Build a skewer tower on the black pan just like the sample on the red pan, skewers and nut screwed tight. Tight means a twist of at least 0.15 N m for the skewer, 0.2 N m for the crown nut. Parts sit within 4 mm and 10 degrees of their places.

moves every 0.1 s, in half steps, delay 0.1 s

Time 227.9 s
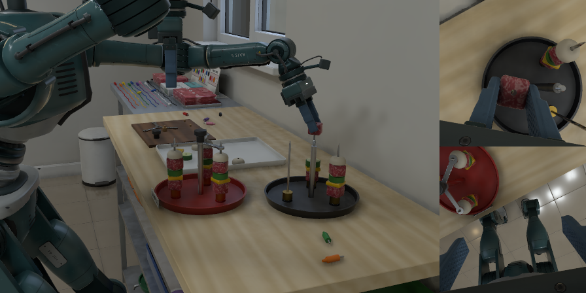C517 R478543504500600500507500400110e472502431 L565583555543588479457499410030e472543595

L500566500
L500560500
L500544500
L501526498
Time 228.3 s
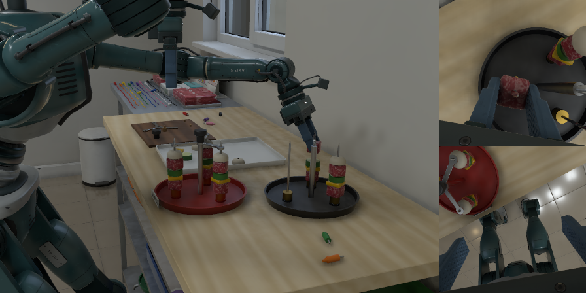C517 R478543504500600500507500400110e472502431 L565595555543588479457499410030e471549594

L500510500
hold
L500502500
hold
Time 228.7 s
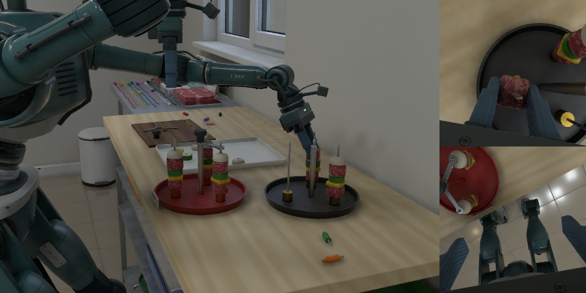C517 R478543504500600500507500400110e472502431 L565599555543588479457499410030e471551594

hold
hold
L500500500500500500512
hold
hold
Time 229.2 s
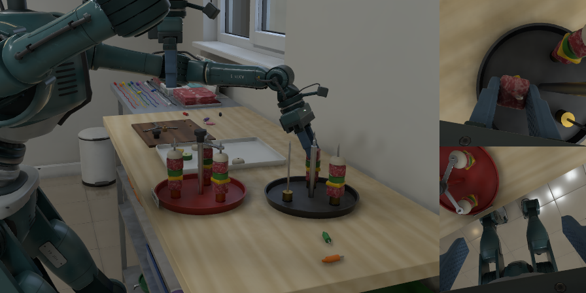C517 R478543504500600500507500400110e472502431 L565599555543588479457499410033e471551594

hold
L498492499
L497476501
L492452505
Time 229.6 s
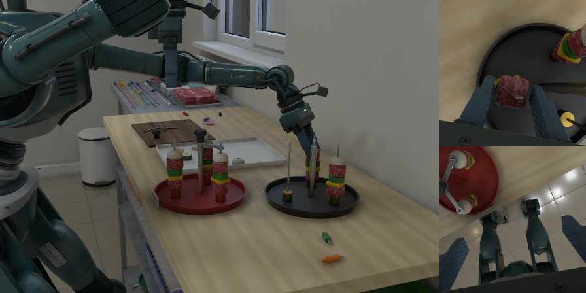C517 R478543504500600500507500400110e472502431 L565598555543588479457499410042e471551594

L484426509
L470422523
L452442541
L435474563499498502508
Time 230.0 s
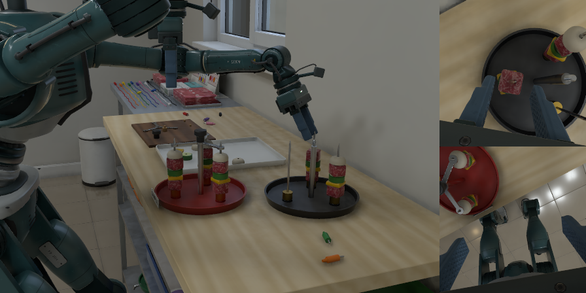C517 R478543504500600501507500400110e472502431 L561585557543588479457500410042e470545601

L421504581
L416524590499498502500
L415532592
L416532590501498503500
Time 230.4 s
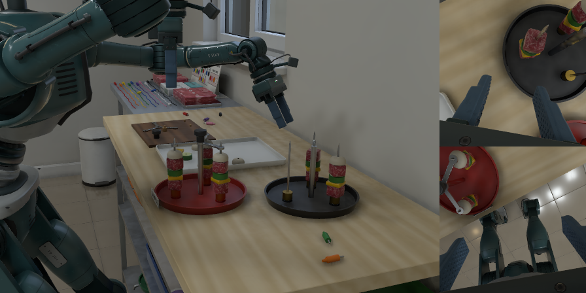C517 R478543504500600501507501400110e472502431 L545583573543588480458500409050e457547621

L415530592
L415530592499498502500
L413530591499498502500
L415530592
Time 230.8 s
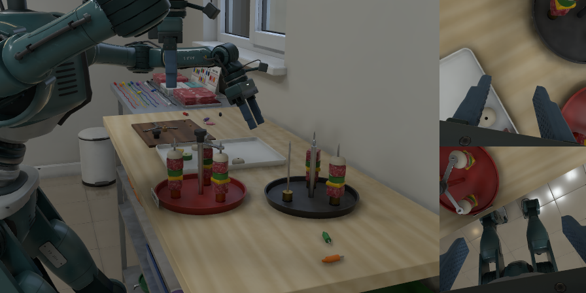C517 R478543504500600501507501400110e472502431 L528590592543588481459500409050e438549638

L416528590500498500500
L416530590
L416530590499498502500
L419532589499498502500
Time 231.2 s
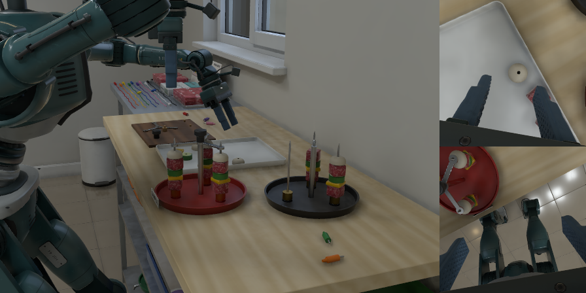C517 R478543504500600501507501400110e472502431 L509596612544588481461500408050e415544648

L423534584
L430536576502498501500
L437538568
L451536554499498502500
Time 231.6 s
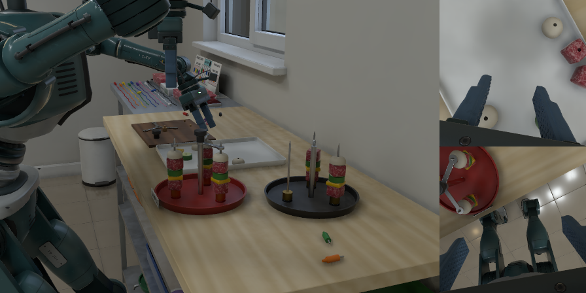C517 R478543504500600501507500400110e472502431 L493603630544588482462500407050e397535650

L469530535
L482522519
hold
hold
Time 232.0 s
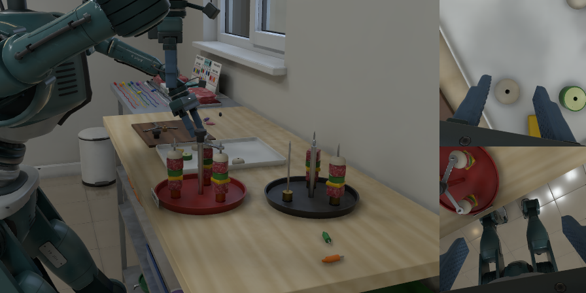C517 R478543504500600500507500400110e472502431 L485610638544588482463500407050e392532650

hold
L502514501
L501528503501500498500
L499542502
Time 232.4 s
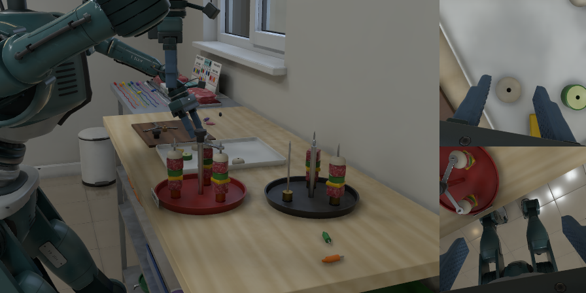C517 R478543504500600500507500400110e472502431 L485611639543588483463500407050e392532650

L500546500
L500540500
L500526500
L500512500
